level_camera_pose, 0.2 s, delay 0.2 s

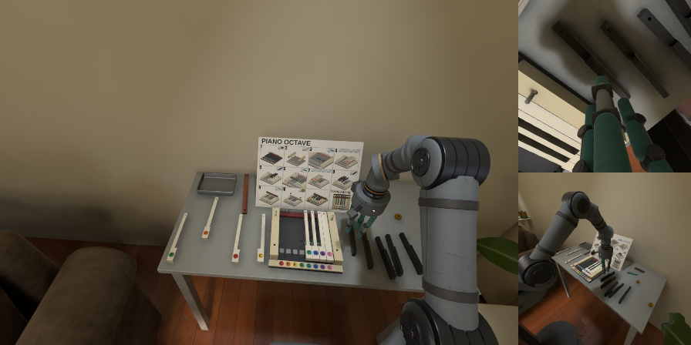R 344 716 493, -1 100 0, 99 1 -17, 32. Base. Camera 799, 0 67 75, 100 0 0
R586679373499600500599501483032 B500500500

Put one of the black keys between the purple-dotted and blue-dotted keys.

R590685373500600500598500482032
